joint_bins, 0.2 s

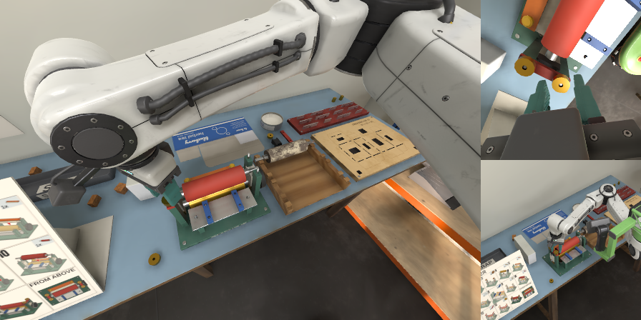R joints 23 101 -91 123 99 -83 151, 726 234 177, 0 0 -100, -78 -62 0, 36. Torso joints 362. Base. Head -25 50. Camera 512 162 479, 58 -27 -76, -43 -91 0

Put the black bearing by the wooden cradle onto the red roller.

144 129 134 130 132 124 108 98 128 128 128 128 128 128
